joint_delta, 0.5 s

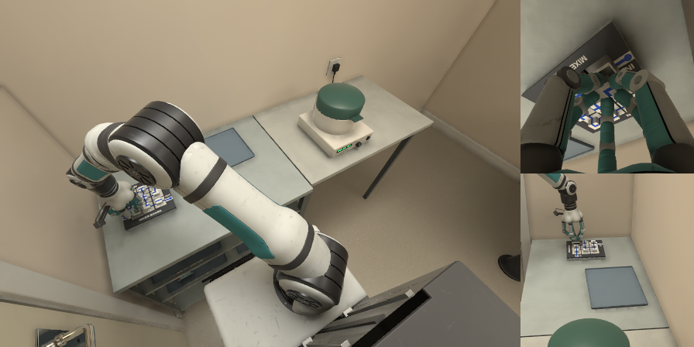R joints -37 43 88 -8 44 42, 572 364 66, 14 -1 -99, 99 2 14, 19, tips 0 -19 146, 15 -5 146, 10 14 146, -10 14 146, -17 -6 146. Torso joints 652. Base. Camera 7 153 790, 52 -29 -80, -49 -87 0

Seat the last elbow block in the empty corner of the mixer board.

R500527489498495498487t500499500i501500500m501500500r499500500l499500500 B500500500
